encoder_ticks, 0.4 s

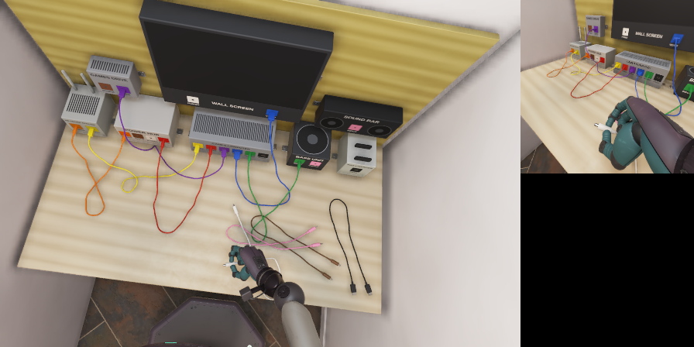R joints 95 55 69 127 -5 27 -39, 379 -44 107, -15 52 -84, 96 28 0, 0, tips 18 36 106, 18 56 108, 7 45 62, -10 43 55, -22 42 50. Torso joints 620. Base. Camera 311 -27 1158, 33 -6 -94, 11 -99 11
3130,2674,2833,3491,1993,2352,1601,0,18,36,106,18,56,108,7,45,62,-10,43,55,-22,42,50,620,0,0,2048

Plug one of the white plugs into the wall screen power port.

3141,2663,2850,3489,2002,2368,1607,0,19,45,101,21,48,103,7,44,63,-11,43,55,-22,42,51,620,0,0,2048
